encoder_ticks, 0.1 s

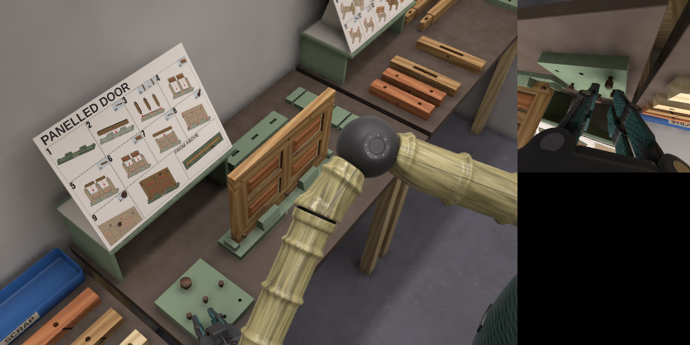R joints 112 -19 59 91 -109 -91 -44, 687 296 71, 74 -36 -57, 44 90 0, 26. Torso joints 561. Camera 285 661 1187, 38 -54 -75, -81 -58 0
3320,1832,2724,3080,805,1013,1547,26,561

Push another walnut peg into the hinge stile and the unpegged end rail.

3299,1838,2731,3078,784,998,1546,26,562
